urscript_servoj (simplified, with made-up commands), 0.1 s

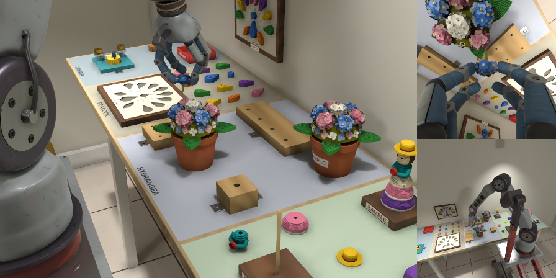R joints -47 29 113 -8 25 -83, 655 397 178, 19 12 -97, -71 70 -5, 29, tips 18 -22 146, 18 23 147, -18 17 146, -18 -18 145. Torso joints 449. Base. Camera 304 -577 585, 33 81 -48, 92 -39 -4
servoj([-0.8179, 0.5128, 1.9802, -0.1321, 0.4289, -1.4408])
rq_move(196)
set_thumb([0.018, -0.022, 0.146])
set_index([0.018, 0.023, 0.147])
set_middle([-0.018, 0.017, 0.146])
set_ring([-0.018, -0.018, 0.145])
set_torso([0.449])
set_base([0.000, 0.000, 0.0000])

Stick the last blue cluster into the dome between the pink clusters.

servoj([-0.7341, 0.5160, 1.9936, -0.0957, 0.3682, -1.4181])
rq_move(227)
set_thumb([0.018, -0.018, 0.145])
set_index([0.018, 0.018, 0.146])
set_middle([-0.018, 0.017, 0.145])
set_ring([-0.018, -0.019, 0.145])
set_base([0.000, 0.000, 0.0001])
